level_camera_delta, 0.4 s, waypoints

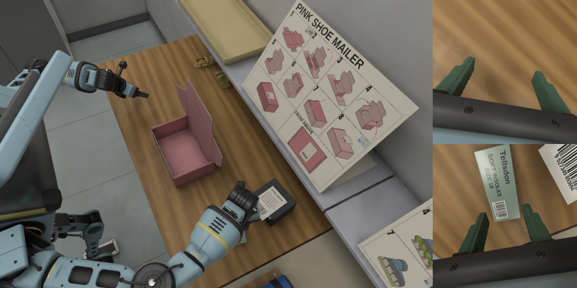R 71 1008 338, 0 100 1, 98 -1 19, 50. L -349 1015 947, 37 79 49, 81 -2 -58, 85. Base. Camera 1905, 0 84 55, 100 0 0

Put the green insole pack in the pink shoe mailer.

R495523522500503500521 L500500500 B500500500
